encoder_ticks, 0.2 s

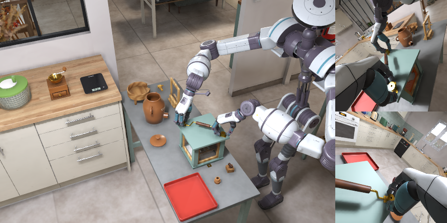R joints 71 39 -67 100 50 -66 32, 737 -81 225, 0 -1 -100, 90 43 0, 18, tips 22 38 153, 34 77 154, 9 77 155. L joints 69 53 -72 126 49 -65 39, 563 92 226, 1 2 -100, -82 57 0, 34, tips 21 -31 153, 33 -85 155, 9 -85 155. Torso joints 558. Base. Camera 1320 1166 1514, -27 -70 -66, -93 37 -1
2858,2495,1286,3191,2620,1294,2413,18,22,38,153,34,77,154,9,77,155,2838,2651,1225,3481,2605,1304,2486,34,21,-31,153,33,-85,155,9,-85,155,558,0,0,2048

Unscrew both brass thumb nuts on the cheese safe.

2944,2520,1183,3136,2843,1419,2149,3,24,61,146,32,67,151,8,65,150,2871,2667,1203,3430,2790,1405,2195,34,22,-31,153,34,-85,154,9,-85,155,558,0,0,2048
